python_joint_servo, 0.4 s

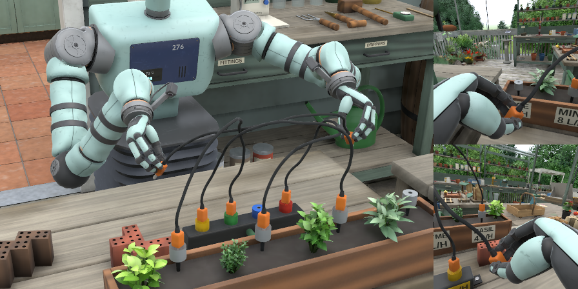R joints 48 18 -11 124 30 -121 120, 597 -164 138, 62 33 -71, 65 -73 23, 11, tips 13 27 104, 20 50 105, 5 49 105. L joints 61 56 -23 105 58 -84 118, 676 219 172, 50 -51 -70, -80 -58 -14, 10, tips 13 -26 104, 20 -49 106, 6 -49 105. Torso joints 151. Camera 1627 -474 684, -84 35 -42, 38 92 1
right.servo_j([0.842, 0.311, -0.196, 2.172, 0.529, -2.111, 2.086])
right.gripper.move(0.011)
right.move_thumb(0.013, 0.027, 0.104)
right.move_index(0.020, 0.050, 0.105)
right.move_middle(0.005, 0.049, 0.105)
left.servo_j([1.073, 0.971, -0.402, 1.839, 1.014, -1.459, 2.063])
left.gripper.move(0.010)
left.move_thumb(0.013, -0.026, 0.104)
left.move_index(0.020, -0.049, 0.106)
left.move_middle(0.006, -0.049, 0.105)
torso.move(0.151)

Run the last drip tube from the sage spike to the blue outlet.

right.servo_j([0.938, 0.159, -0.445, 1.989, 0.229, -2.067, 2.451])
right.gripper.move(0.000)
right.move_thumb(0.016, 0.046, 0.097)
right.move_index(0.018, 0.040, 0.102)
right.move_middle(0.005, 0.041, 0.101)
left.servo_j([1.111, 0.879, -0.364, 1.614, 0.860, -1.235, 2.048])
left.gripper.move(0.000)
left.move_thumb(0.016, -0.047, 0.097)
left.move_index(0.018, -0.038, 0.101)
left.move_middle(0.005, -0.040, 0.100)
